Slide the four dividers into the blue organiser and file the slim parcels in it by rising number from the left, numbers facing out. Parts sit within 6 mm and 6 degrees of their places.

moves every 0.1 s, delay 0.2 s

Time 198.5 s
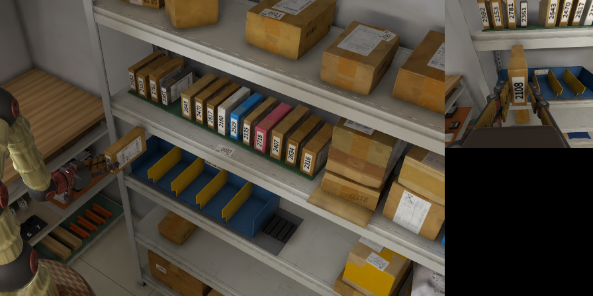C542 R403801561554535576582499442035e368679479

R480548510
R480548510
R480547510
R480547511
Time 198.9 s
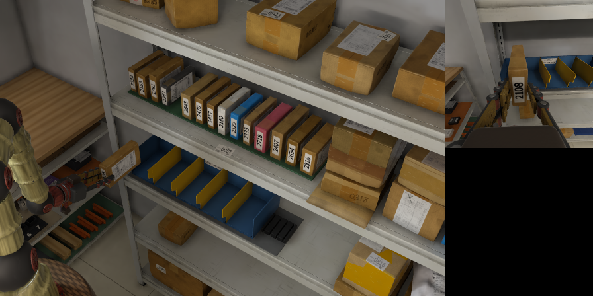C542 R394822566554535576582499442035e361698492

R482546513
R486542515
R496527517
R505511518
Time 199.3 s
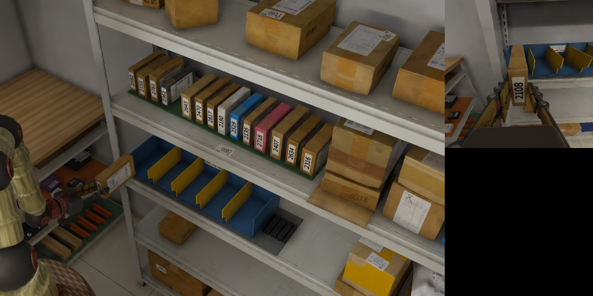C542 R386845573554535576582499442035e354718500

R507499512
R504497503
R500497499
hold
